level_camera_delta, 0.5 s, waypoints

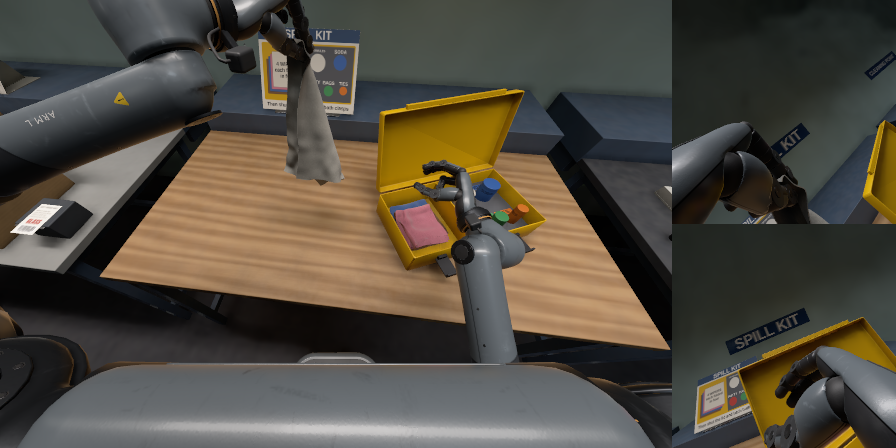R 217 386 407, -71 31 64, 52 -39 76, 31, tips 17 23 124, 26 71 125, 6 71 125, -13 40 67. L -55 136 451, 37 74 56, -42 67 -61, 0, tips 16 -38 125, 24 -51 125, 6 -51 126, -14 -43 56. Base. Head 0 55. Camera 655, 0 82 57, 100 0 0

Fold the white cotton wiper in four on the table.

R416503511499496516499t500500499i500500500m500499499r500500500 L441514526500489500500t503477492i499512495m500512494r500501501 B500500500
